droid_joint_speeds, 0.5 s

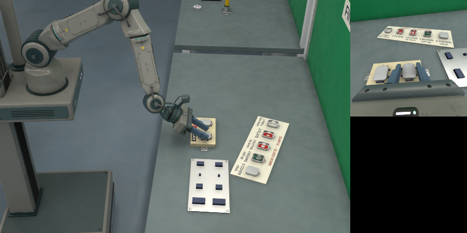R joints 10 54 -22 109 -34 -46 -149, 664 -242 41, 83 -10 -56, -12 -99 0, 41. Torso joints 524. Camera 493 -1566 1101, 4 80 -60, 100 -5 0

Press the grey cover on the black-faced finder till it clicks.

[-0.01, -0.02, -0.01, 0.02, 0.02, 0.00, 0.00, 0.82, 0.000]
